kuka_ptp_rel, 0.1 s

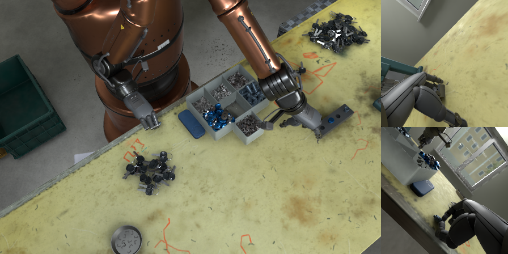R joints -38 88 -35 132 5 -76 30, 405 -83 8, 28 9 -96, 95 12 29, 0, tips 15 31 91, 15 48 92, 5 37 62, -9 34 56. L joints -16 81 -45 67 -11 22 59, 632 254 39, -13 3 -99, -74 -67 7, 61, tips 13 11 103, 13 -89 104, 5 -36 62, -9 -34 55. Torso joints 147. Camera 918 -171 913, -44 17 -88, 46 89 -6

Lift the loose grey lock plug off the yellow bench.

R: PTP_REL {A1 -1.55, A2 -3.30, A3 -1.88, A4 2.51, A5 -1.92, A6 1.07, A7 0.65}
R: GRIP(2.9)
R: SET_thumb({thumb_x 0.0, thumb_y -2.0, thumb_z 0.0})
R: SET_index({index_x -0.1, index_y 2.4, index_z -0.3})
L: PTP_REL {A1 -0.13, A2 -0.17, A3 -0.04, A4 0.29, A5 -0.02, A6 -0.11, A7 0.00}
L: GRIP(61.2)
